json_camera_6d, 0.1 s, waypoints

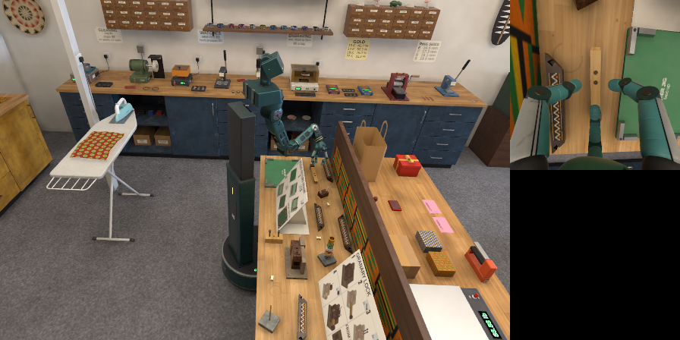R 447 -54 2275, -10 94 31, -89 -23 40, 48, tips 0 -33 153, 28 16 153, -28 16 153. Base. Camera 1411, 3 -81 -59
{"arm": {"position": [0.447, -0.054, 2.275], "rotation": [-0.447, 0.239, -0.862, -0.889, -0.227, 0.398], "gripper": 0.048, "thumb": [0.000, -0.033, 0.153], "index": [0.028, 0.016, 0.153], "middle": [-0.028, 0.016, 0.153]}, "base": [0.000, 0.000, 0.000]}

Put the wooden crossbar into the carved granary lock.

{"arm": {"position": [0.439, -0.063, 2.307], "rotation": [-0.073, 0.036, -0.997, -0.993, -0.091, 0.070], "gripper": 0.049, "thumb": [0.000, -0.033, 0.153], "index": [0.028, 0.017, 0.153], "middle": [-0.028, 0.017, 0.153]}, "base": [0.000, 0.000, 0.000]}
